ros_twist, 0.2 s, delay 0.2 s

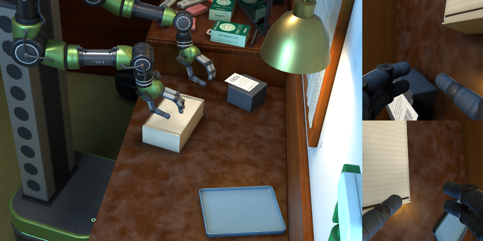R 454 -70 853, 66 19 -72, 73 2 68, 48, tips 0 -33 146, 12 32 147, -12 32 146. L 487 218 816, 76 -31 -58, -61 0 -80, 29, tips 0 24 146, 12 -22 147, -12 -22 147. Base. Camera 916 -1475 1955, -23 76 -61, 94 33 4

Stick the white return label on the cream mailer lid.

right_twist: {linear: {x: 0.005, y: 0.002, z: 0.002}, angular: {x: 0.01, y: -0.03, z: 0.01}}
right_gripper: {position: 0.048}
right_thumb: {thumb_x: 0.000, thumb_y: 0.000, thumb_z: 0.000}
right_index: {index_x: 0.000, index_y: 0.000, index_z: 0.000}
right_middle: {middle_x: 0.000, middle_y: 0.000, middle_z: 0.000}
left_twist: {linear: {x: 0.022, y: 0.117, z: -0.046}, angular: {x: 0.23, y: -0.34, z: 0.58}}
left_gripper: {position: 0.030}
left_thumb: {thumb_x: 0.000, thumb_y: 0.000, thumb_z: 0.000}
left_index: {index_x: 0.000, index_y: 0.000, index_z: 0.000}
left_middle: {middle_x: 0.000, middle_y: 0.000, middle_z: 0.000}
cmd_vel: {linear: {x: 0.000, y: 0.000}, angular: {z: 0.00}}
